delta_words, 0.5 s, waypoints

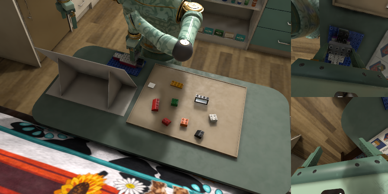R -393 775 1168, 0 100 0, 64 0 -77, 110. L -38 885 1032, 0 100 0, -38 0 -92, 62. Base. Camera 957, 2 77 64, 100 -2 0

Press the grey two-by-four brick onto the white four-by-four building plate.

R right 0 L down 18 near 2 tipaway 0 close 10 B500500500
